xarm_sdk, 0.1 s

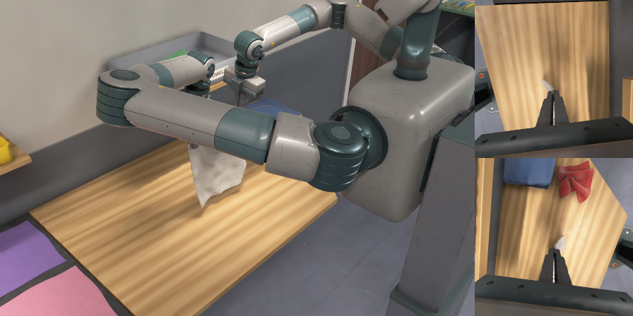R 608 -72 272, 15 1 -99, -99 -6 -15, 4. L 607 126 271, 15 0 -99, 99 0 15, 4. Base. Camera -296 901 1015, 57 -61 -56, -73 -68 0
right.set_servo_cartesian([608.3, -72.4, 272.0, -171.2, 0.1, -86.5])
right.set_gripper_position(28)
left.set_servo_cartesian([606.7, 126.2, 271.2, 171.3, -0.2, 90.1])
left.set_gripper_position(28)
base.move(0.0, 0.0, 0.0)

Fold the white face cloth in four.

right.set_servo_cartesian([627.4, -73.5, 247.7, -164.9, 0.4, -89.4])
right.set_gripper_position(0)
left.set_servo_cartesian([626.0, 129.2, 246.8, 165.4, -0.3, 90.1])
left.set_gripper_position(0)
base.move(0.2, 0.0, 0.0)
